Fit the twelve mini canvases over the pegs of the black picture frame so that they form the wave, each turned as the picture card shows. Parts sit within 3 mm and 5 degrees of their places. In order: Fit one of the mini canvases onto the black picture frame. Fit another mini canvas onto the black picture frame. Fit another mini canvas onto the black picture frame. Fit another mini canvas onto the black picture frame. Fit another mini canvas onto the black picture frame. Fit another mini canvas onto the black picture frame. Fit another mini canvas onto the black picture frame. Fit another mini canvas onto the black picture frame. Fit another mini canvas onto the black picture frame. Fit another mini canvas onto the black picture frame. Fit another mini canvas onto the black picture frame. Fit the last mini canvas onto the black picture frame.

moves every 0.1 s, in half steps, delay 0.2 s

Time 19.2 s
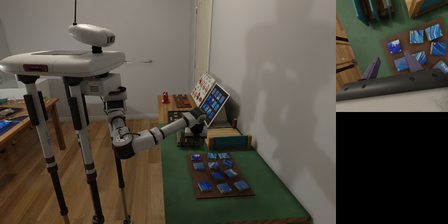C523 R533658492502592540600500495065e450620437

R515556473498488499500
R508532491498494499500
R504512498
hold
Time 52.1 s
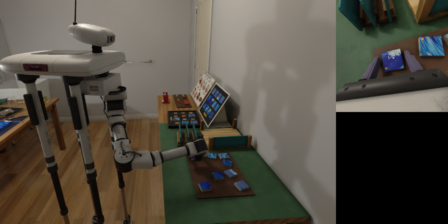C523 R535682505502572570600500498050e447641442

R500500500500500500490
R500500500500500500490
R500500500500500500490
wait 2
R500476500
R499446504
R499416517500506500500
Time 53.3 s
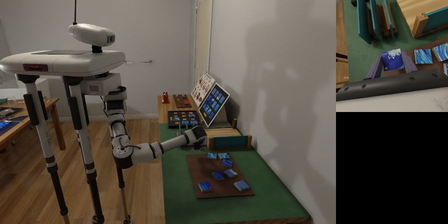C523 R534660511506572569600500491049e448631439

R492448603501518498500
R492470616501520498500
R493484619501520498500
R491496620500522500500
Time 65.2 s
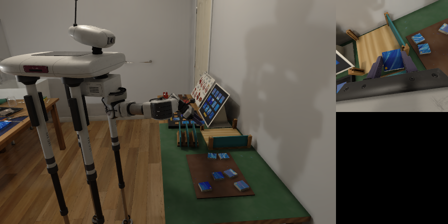C523 R546646551576564489486500401049e494590472

R444490615500492503500e554502607
R445494613500494503500e548504615
R445504613502494504500e537498622
R446522611501492506500e524482624
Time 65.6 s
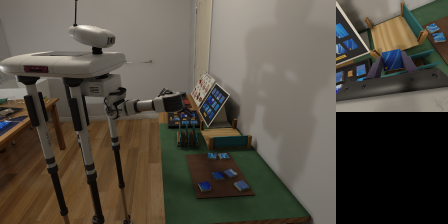C523 R534643576576564493491500400049e506590496

R447538607501492506500e517494621
R451560597501492506500
R457580586501492506500
R466590573501492506500
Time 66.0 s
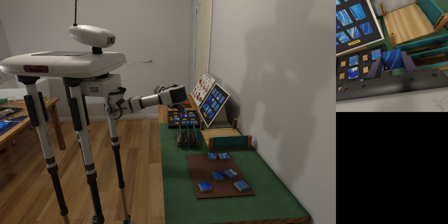C523 R522649599574567497496500400049e510591522

R469590560502494507500
R480570540502496504500
R489544522500496503500
R495522509
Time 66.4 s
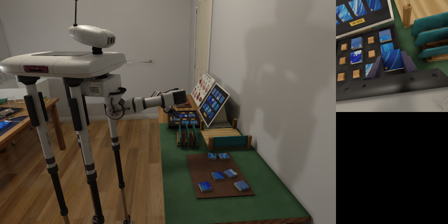C523 R515668614571570500501500400049e511602537

hold
hold
hold
R503514503
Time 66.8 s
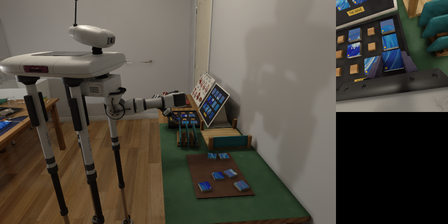C523 R514672616571571501502500400049e511604538

R505526504
R503528503
R502522501
R500518500
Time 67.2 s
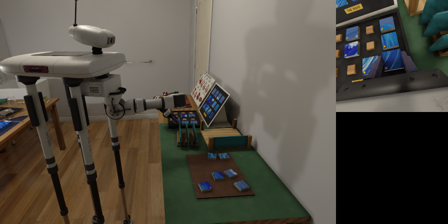C523 R515676616571571501502500400049e510606539

R500516500
hold
R500502500
hold
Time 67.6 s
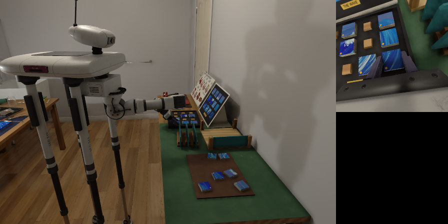C523 R514679616571570501502500400049e510608540

hold
R500502500502500501510
R500502500502500501508
hold
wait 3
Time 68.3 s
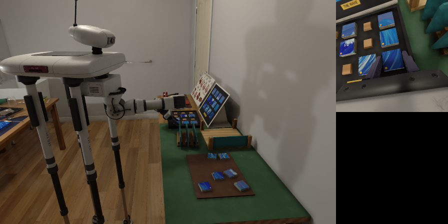C523 R514680616571571502502500400059e510608539

R500486500
R501460498
R500428490498502499500
R499402476e500436469
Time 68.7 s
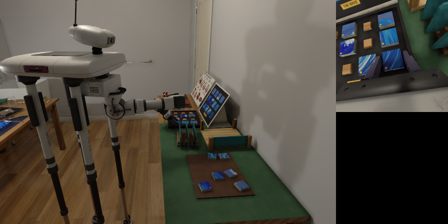C523 R514679616571571502502500400057e510608539

R504398451500504500508e494408451
R513414422501504498500e490404421
R521440400e486432398
R528464385498502499500
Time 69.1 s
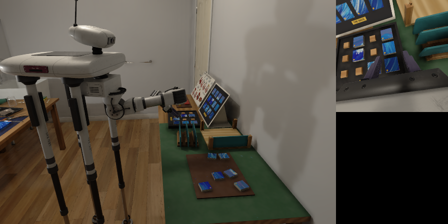C523 R515657609571570500500500400057e510589527

R531482378498504499500e481490367
R531492378e471500359
R531500378
R531502378498502499500
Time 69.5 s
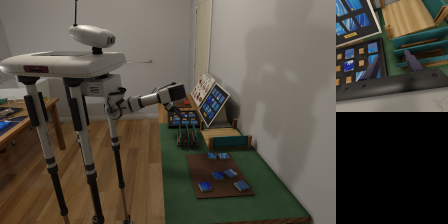C523 R521650584572570499498500400065e505585499

R531502378
R533504379e413488373
R534504378e398488382
R534504378500498497500e388492394
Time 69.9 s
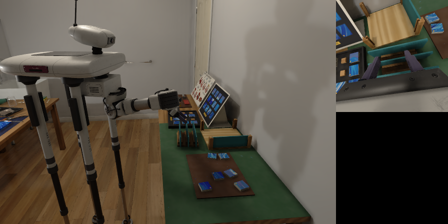C523 R527651561572569498498500400065e495584476

R534504380
R537502380500498500500
R537504380500498500500
R537504380500496500500
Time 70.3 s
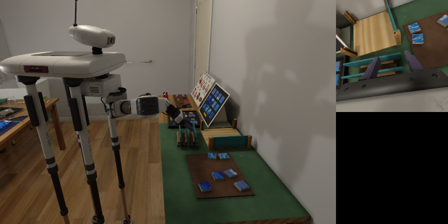C523 R535651531573568499499500400065e465582448

R539504381500496500500
R539504381498496499500
R539508381498494499500e428518477
R539512381500494500500e440522481
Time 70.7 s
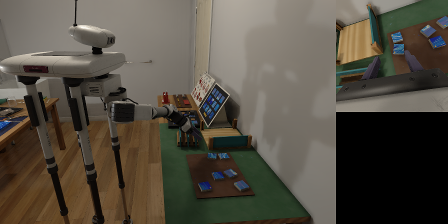C523 R544652505573569501502500400065e444583439

R539522384501494498500e459510490
R538532389501492498500
R536546397500492500500
R533562410500494500500
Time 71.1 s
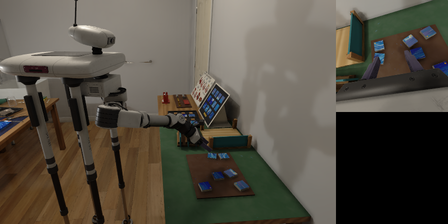C523 R552656480573568505507500400065e435585436

R525564432500494500500
R513550459e518516500
R506528484498498499500e513512500
R501512496e501508498
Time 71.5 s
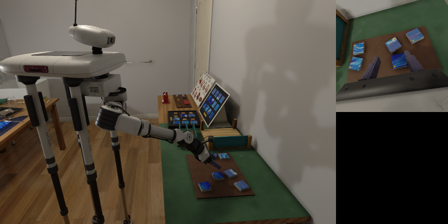C523 R558669462573568509512500401065e438588436

Re498504499
hold
R500500500
R504514501
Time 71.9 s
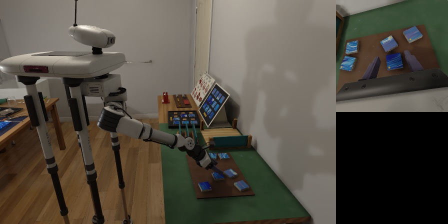C523 R559671461573568509512500401065e439589436

R510538500
R512552502
R506548502
R500532500500500500460
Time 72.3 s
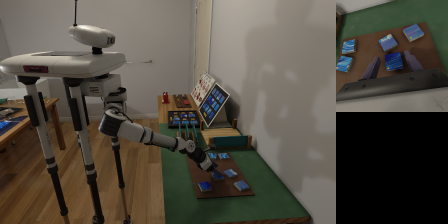C523 R560678462573568509512500401065e440596435

R498514499500500500460
R500504500500500500460
hold
R500500500500500500460
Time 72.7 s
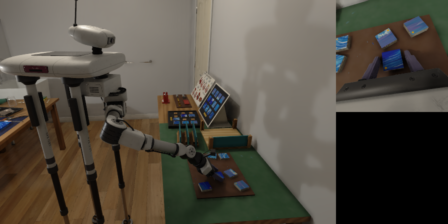C523 R560682462573568509512500401061e440601434

R500500500500500500460
R500500500500500500490
R500500500500500500490
R500500500500500500490
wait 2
R500474503
R498446509e499444507
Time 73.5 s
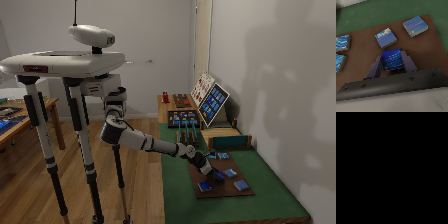C523 R560682462573568509512500401049e440601434

R496426536500498500500
R495418569500496500500
R491424589e504458511
R489434600499496502500e514466511
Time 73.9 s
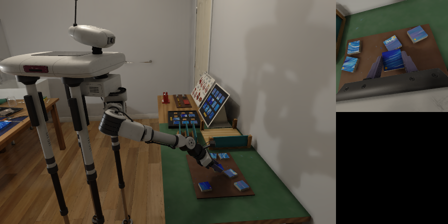C523 R560668469573568510513500401049e440590436

R487448609e519482508
R486460613502496501500e534498510
R487472616e544506510
R486478621500496500500e555508515
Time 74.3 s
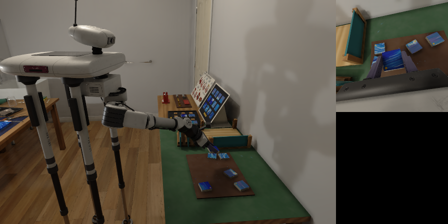C523 R557656492572568511516500401049e444586438

R484484622e567508522
R484488619500498500500e575506529
R484490619e583508535
R483492621500498500500e589510546
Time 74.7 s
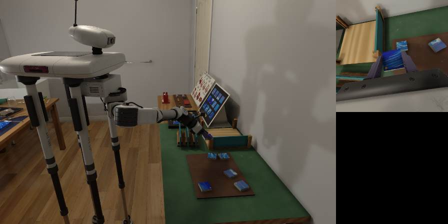C523 R554652518572568513518500402049e458587443

R483492621e593506557
R481492620e593506564
R478492620e592502577
R476494620e589500584
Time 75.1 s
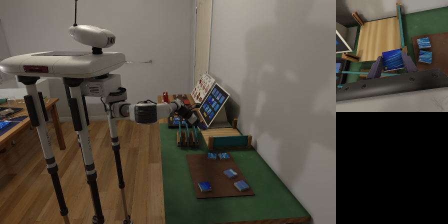C523 R550650544572569513518499402049e478589454

R476494620e584498593
R474492619e578500604
R473492618500502500500e570500610
R470494618e562502616
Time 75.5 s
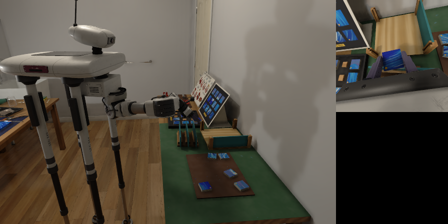C523 R545649567572569513518499402049e492589469

R470492618501502498500e551500623
R468492617503504500500
R467492615
R464494616500504500500
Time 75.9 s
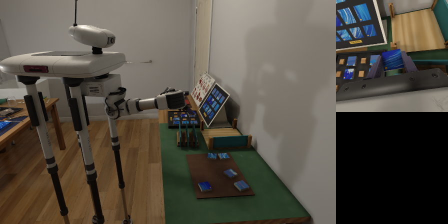C523 R538647596572568512516500401049e507589501

R462498614500504500500
R462504614500504500500
R462510614500504500500
R461518613501506498500
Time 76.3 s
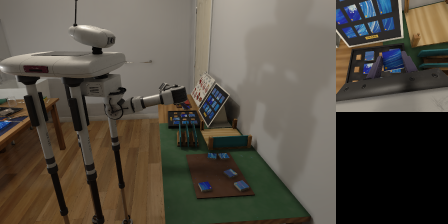C523 R530647621572569509513500401049e510592529

R461530610501506498500
R462540606500506500500
R463552601500506500500
R463562594501506498500
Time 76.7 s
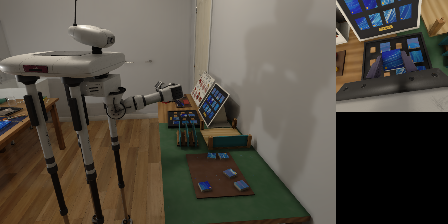C523 R522653644573568505508499400049e505598557

R467570584501506498500
R471568572503504500500
R481554552502502501500
R489536529500502500500
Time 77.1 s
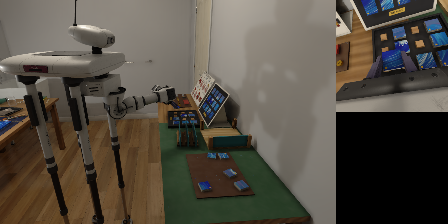C523 R514667663574568502503500400049e494608577

R495518512
hold
R500500500502500501500
hold
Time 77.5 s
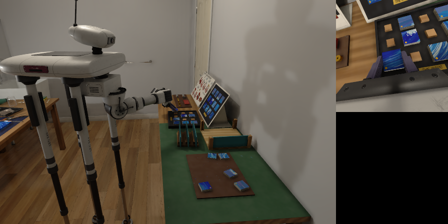C523 R513672667574568501502499400049e490612581

R503502500
R507516501
R513528500
R508528499
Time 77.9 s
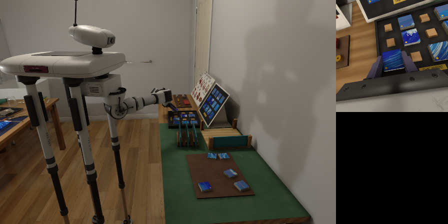C523 R513672667573568501502500400049e490612581

R503522500
R499518502
R499516502
hold
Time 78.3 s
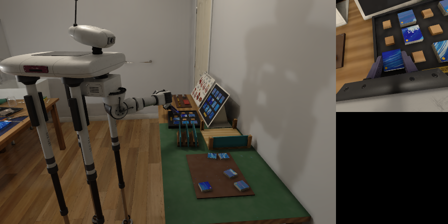C523 R514678667573568501502500400049e490615581

R501504498
hold
hold
R501504498500500500510
R501504498500500500508
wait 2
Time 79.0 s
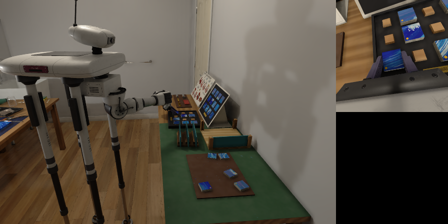C523 R514679667574567501502500400049e490616582

hold
hold
R500486500
R500462500
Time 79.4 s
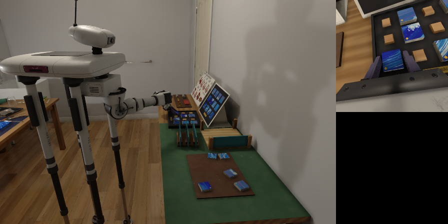C523 R514680667574568501502500400057e490616582

R507432488500504500500
R516408469500512500500
R525400448500516500508
R529404433500518500500
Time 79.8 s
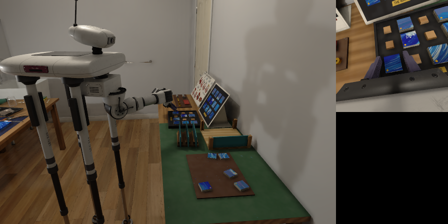C523 R516666664574568499498500400057e492609579

R536420419498520499500e530438445
R539442403498520499500e529426433
R542462390498520499500e527422424
R545476384498520499500e526440418
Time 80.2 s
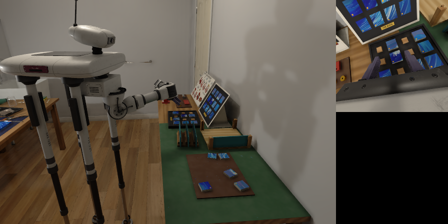C523 R522650650573567490486500401065e497599571

R543486382500520500500e528464414
R543496382500520500500
R543498382498520499500
R543502382497518500500
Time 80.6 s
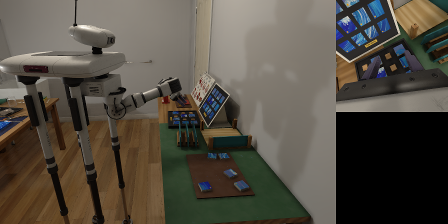C523 R532645622571567479471501404065e505586548

R543504382499518502500
R540504383500518500500
R539504381500518500500
R537504383498518499500
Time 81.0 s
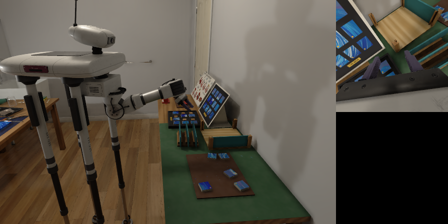C523 R541646596568567469459500409065e508584528

R537504383498518499500
R537502383500518500500
R537502383500518500500
R535504383500518500500
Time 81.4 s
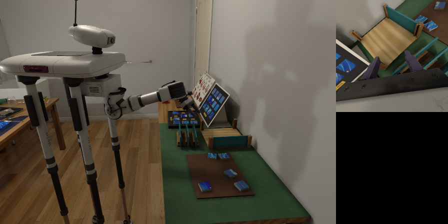C523 R549647571564566461447500415065e507582508

R534504380500518500500e476502420
R533502382499518502500e473506420
R532504383499518502500
R532504381498516499500
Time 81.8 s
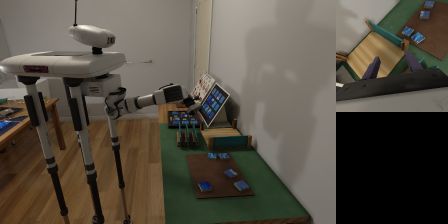C523 R557647545558567452436500423065e501582490

R532504381498516499500
R530504382500516500500
R530508382500518500500
R529514381500516500500
